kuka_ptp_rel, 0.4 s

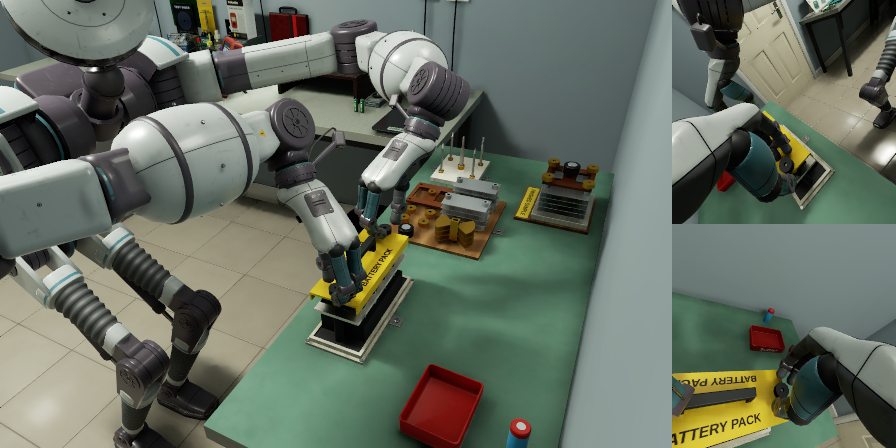R joints 144 39 -101 117 68 -98 112, 724 -111 142, 0 2 -100, 81 -59 -1, 31, tips 21 32 153, 34 84 154, 9 84 154. L joints 134 42 -92 92 128 -74 -64, 731 83 142, 2 -1 -100, 34 94 0, 32, tips 21 -32 153, 34 -84 155, 9 -83 154. Torso joints 265. Base. Camera 1040 -680 674, -40 74 -54, 89 45 -5

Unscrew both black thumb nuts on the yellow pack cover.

R: PTP_REL {A1 6.54, A2 -10.69, A3 -10.67, A4 -12.53, A5 22.84, A6 -7.20, A7 35.35}
R: GRIP(31.0)
L: PTP_REL {A1 -0.68, A2 -10.15, A3 -0.23, A4 -10.76, A5 2.06, A6 -24.30, A7 -34.45}
L: GRIP(32.5)
L: SET_middle({middle_x 0.0, middle_y -0.7, middle_z 1.0})
SET_torso({t1 1.2})
